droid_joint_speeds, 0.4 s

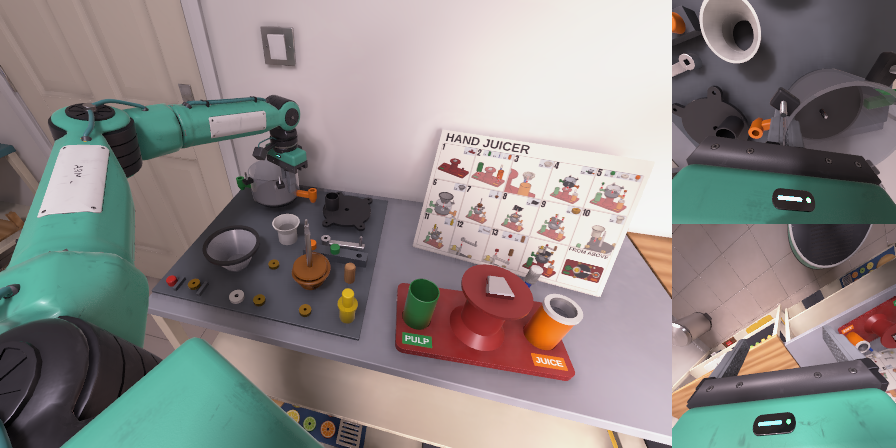R joints 7 117 24 121 -50 100 -141, 361 -387 381, 0 0 -100, 0 100 0, 110. L joints 103 64 -113 72 99 -81 1, 627 580 94, 0 -1 -100, 9 100 -1, 4. Torso joints 545. Base. Head 36 40. Camera 124 52 566, 62 45 -65, 59 -81 0

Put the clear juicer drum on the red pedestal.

[-0.01, 0.01, 0.00, 0.00, 0.00, 0.00, 0.00, 0.00, 0.21, -0.02, 0.13, 0.37, -0.01, -0.27, 0.44, 1.00, 0.000, 0.000, 0.000, 0.000, 0.00, 0.00]
